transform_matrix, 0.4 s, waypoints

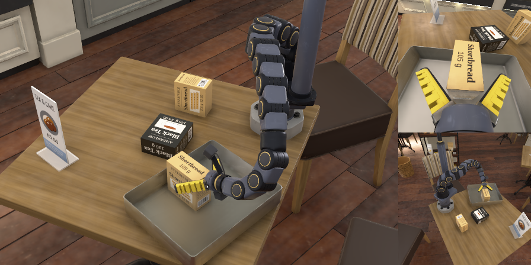R 234 336 848, 67 -64 -38, -69 -72 -1, 88. Camera 194 1267 1776, 3 -76 -65, -100 -4 1
matrix: 0.272 -0.689 0.672 0.234 -0.266 -0.724 -0.636 0.336 0.925 -0.006 -0.380 0.848; gripper: 0.088

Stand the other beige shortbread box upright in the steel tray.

matrix: 0.442 -0.654 0.614 0.295 -0.389 -0.757 -0.526 0.307 0.808 -0.006 -0.589 0.914
